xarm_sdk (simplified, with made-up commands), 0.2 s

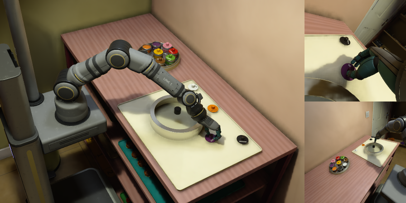R 531 -367 33, 21 2 -98, 40 -92 7, 22, tips 13 22 105, 18 56 106, 3 57 106. Base. Camera -244 -1098 1141, 40 62 -67, 86 -50 5
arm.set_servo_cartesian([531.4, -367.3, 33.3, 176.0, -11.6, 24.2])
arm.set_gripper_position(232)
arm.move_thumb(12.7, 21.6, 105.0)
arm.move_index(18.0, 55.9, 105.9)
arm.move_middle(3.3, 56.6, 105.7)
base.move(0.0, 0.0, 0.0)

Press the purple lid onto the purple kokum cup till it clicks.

arm.set_servo_cartesian([531.3, -367.2, 25.0, 176.0, -11.5, 24.1])
arm.set_gripper_position(114)
arm.move_thumb(12.7, 27.6, 104.0)
arm.move_index(18.0, 48.9, 104.9)
arm.move_middle(3.3, 50.5, 104.7)
base.move(0.0, -0.1, 0.0)
